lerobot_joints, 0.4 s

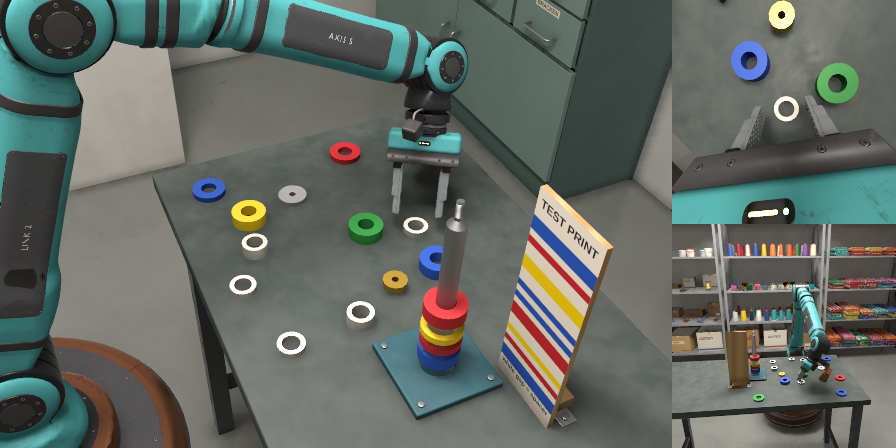R joints 6 15 101 -22 81 -49, 706 -145 47, -29 -34 -90, -77 64 0, 57. Camera 119 -851 812, 39 64 -66, 85 -52 1
{"j1.pos": 5.5, "j2.pos": 14.6, "j3.pos": 100.6, "j4.pos": -21.8, "j5.pos": 80.9, "j6.pos": -48.9, "grip.pos": 52}

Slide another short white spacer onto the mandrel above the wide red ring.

{"j1.pos": 5.5, "j2.pos": 15.4, "j3.pos": 101.8, "j4.pos": -21.9, "j5.pos": 79.1, "j6.pos": -48.2, "grip.pos": 52}
